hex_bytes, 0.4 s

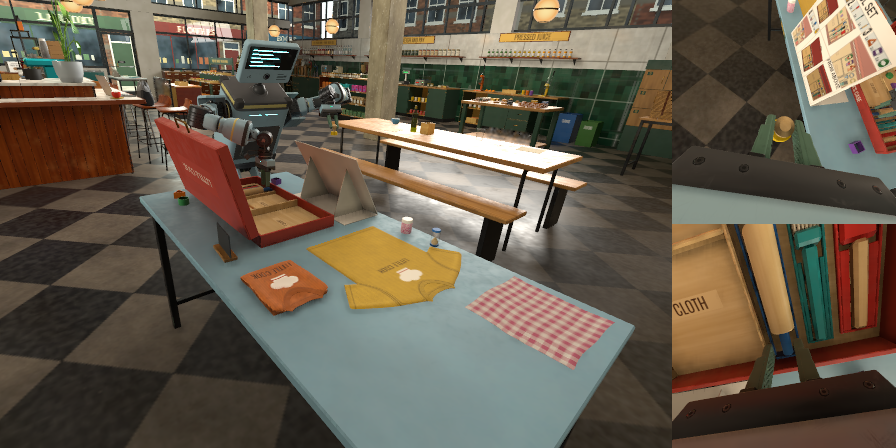R -318 529 1619, -2 100 -3, -63 1 78, 28. L 2 298 1939, 23 74 -63, -94 0 -33, 25. Base. Camera 588, 2 41 91, 100 -4 0

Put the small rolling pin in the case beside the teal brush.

80281077F800800800BF4800800800800800800E66800800800
